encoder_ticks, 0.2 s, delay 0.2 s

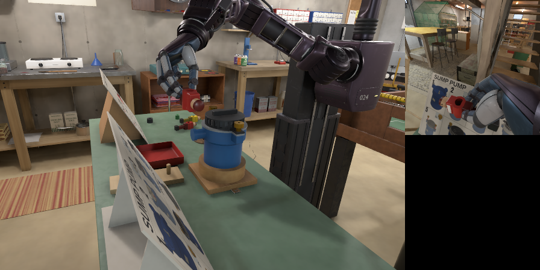R joints 43 133 -65 82 -66 34 -121, 224 -709 1146, 57 1 -82, 2 -100 0, 12, tips 12 24 104, 20 49 106, 5 49 106, -8 36 47, -18 35 43. Torso joints 647. Base. Camera 657 -879 1245, -83 41 -37, 43 90 3
2540,3559,1305,2979,1294,2434,675,12,12,24,104,20,49,106,5,49,106,-8,36,47,-18,35,43,647,0,0,2048

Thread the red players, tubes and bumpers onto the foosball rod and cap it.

2542,3560,1304,2980,1294,2434,674,0,15,47,96,18,38,102,4,37,99,-8,35,48,-18,36,43,647,-86,0,2005
